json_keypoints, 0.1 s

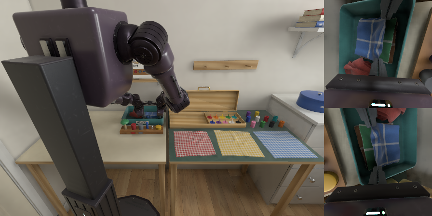R 583 -63 857, 38 24 -89, 88 21 43, 2. L 547 58 855, 46 -2 -89, -84 -34 -42, 2. Base. Camera -370 -418 1482, 83 29 -48, 32 -95 -2
{"right": {"points": [537.5, -91.8, 964.3, 573.1, -65.0, 852.3, 592.7, -60.4, 861.8]}, "left": {"points": [492.4, 61.0, 962.2, 537.7, 54.4, 850.7, 556.5, 61.8, 860.1]}, "base": [0.0, 0.0, 0.000]}

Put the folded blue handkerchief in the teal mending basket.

{"right": {"points": [534.6, -93.5, 960.0, 567.7, -67.3, 847.2, 585.6, -63.0, 855.3]}, "left": {"points": [488.4, 60.4, 958.0, 528.8, 51.6, 844.7, 550.6, 60.1, 854.7]}, "base": [-0.1, -0.1, 0.000]}
